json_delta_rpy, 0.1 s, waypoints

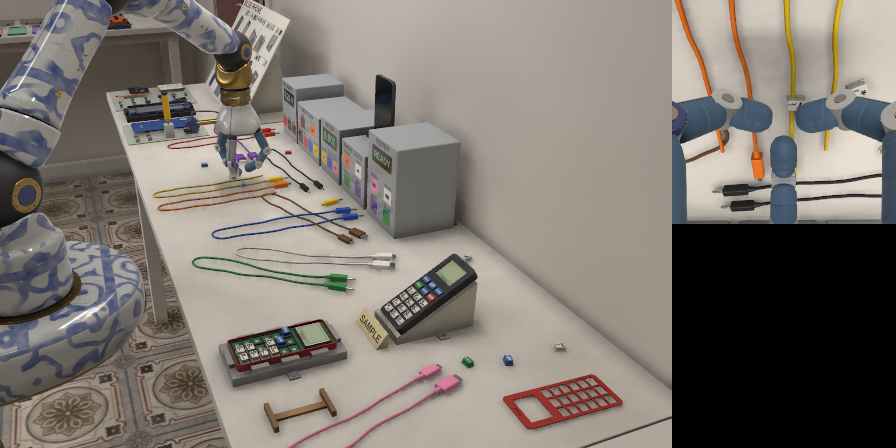R 467 333 35, 0 -1 -100, 51 86 -1, 18, tips 0 -17 132, 15 9 132, -15 8 132. Base. Camera 188 -949 567, 32 83 -45, 93 -36 0

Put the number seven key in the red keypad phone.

{"arm": {"position": {"x": 2.4, "y": 5.7, "z": -3.0}, "rotation": {"roll": 0.4, "pitch": -0.3, "yaw": 0.0}, "grip": 0.12, "thumb": {"thumb_x": 0.0, "thumb_y": 0.4, "thumb_z": 0.1}, "index": {"index_x": -0.6, "index_y": -0.8, "index_z": -0.1}, "middle": {"middle_x": -0.1, "middle_y": 0.0, "middle_z": -0.1}}}
